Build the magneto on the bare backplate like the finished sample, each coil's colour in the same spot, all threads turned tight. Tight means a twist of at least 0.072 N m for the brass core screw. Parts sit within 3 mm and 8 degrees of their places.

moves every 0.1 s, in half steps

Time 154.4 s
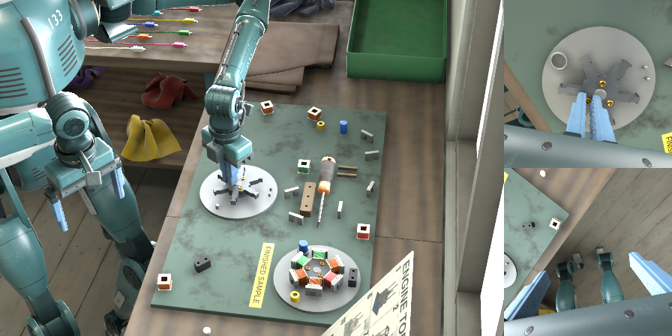C542 R416765513500600500424500435110e347711484 L474814584500600501570500429008e492735652

L500500500500512500500
L500500500500544500500
L500500500500576500500
L500500500500598500500e502490496
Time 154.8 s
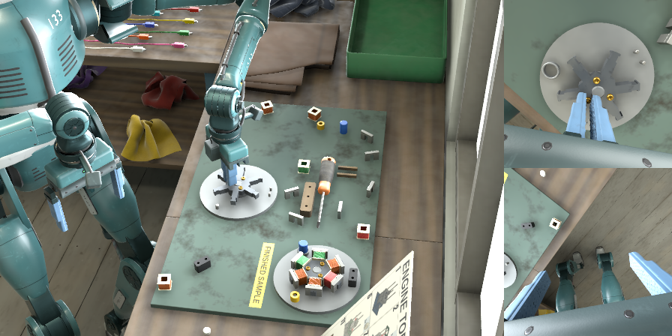C542 R416765513500600500424500435110e347711484 L474814584500600500539500408008e492735652

L498500501500610500500
L498500501500614500500
L498500501500614500500
L500500500500616500500
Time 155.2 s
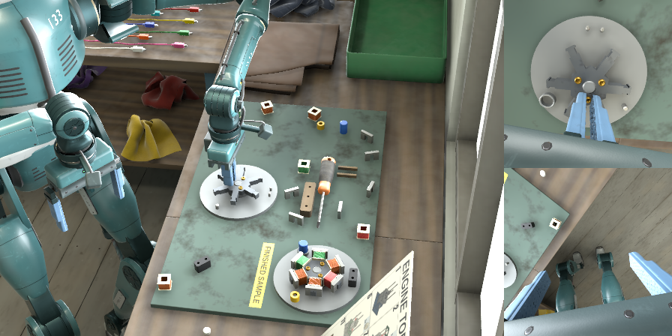C542 R416765513500600500424500435110e347711484 L474814584500600500460500409008e492733652

L500500500502616499500e504488495
L500500500502614499500
L500500500502614499500
L500500500500616500500
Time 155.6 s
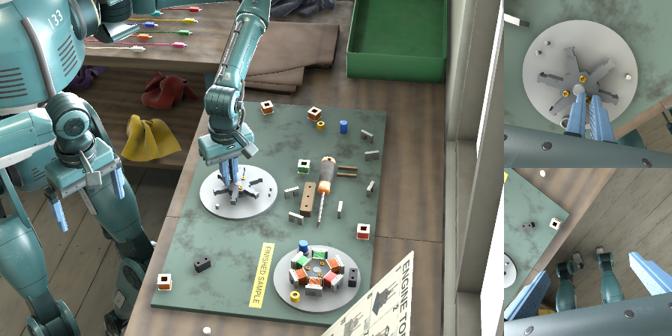C542 R416765513500600500424500435110e347711484 L474814584500600500405500468008e493732651

L500500500500616500500
L500500500500616500500e502488496
L500500500500616500500
L500500500500614500500
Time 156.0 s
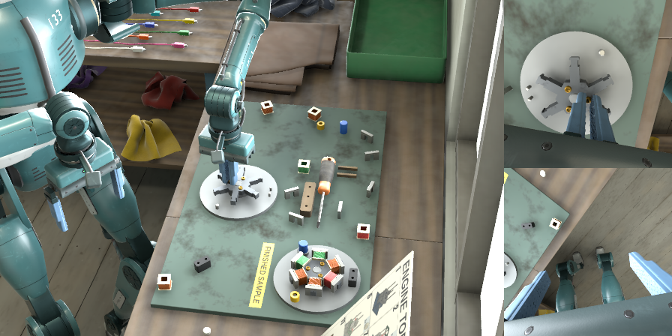C542 R416765513500600500424500435110e347710484 L474814584500600500412500548008e493730650

L500500500500614500500
L500500500500616500500
L500500500500616500500e502490496
L500500500500616500500
